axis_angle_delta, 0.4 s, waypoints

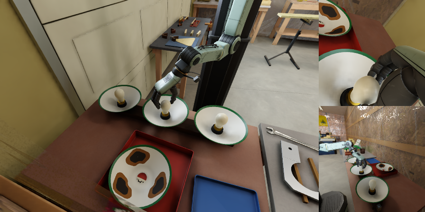R 478 -267 947, -1 0 -100, 61 -79 0, 54, tips 18 20 148, 30 96 150, 8 89 149, -13 51 69. Base. Camera 1023 -114 1460, -69 -23 -69, -32 95 -1

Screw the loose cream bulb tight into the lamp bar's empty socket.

position: 0.5 0.4 2.1; rotation: -0.11 -0.98 0.14 0.9; gripper: 6.9; thumb: 0.1 -0.8 0.1; index: 0.0 0.5 0.0; middle: 0.0 1.2 0.1; ring: 0.0 -0.3 1.0
base: 0.0 0.0 0.0
